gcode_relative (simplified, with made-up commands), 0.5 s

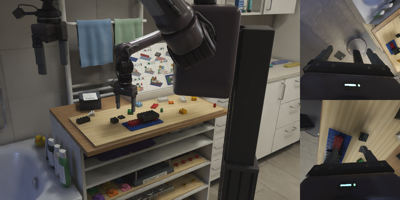R 412 -302 95, 0 0 -100, 95 -30 0, 78. L 471 208 424, 0 0 -100, 0 -100 0, 110. Base. Camera 29 937 618, 19 -92 -35, -98 -21 1

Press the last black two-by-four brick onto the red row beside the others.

T1 G91 G1 X59.2 Y11.1 Z-0.2 A-0.3 B0.2 C20.1 S78.5
T2 G91 G1 X0.0 Y0.2 Z0.0
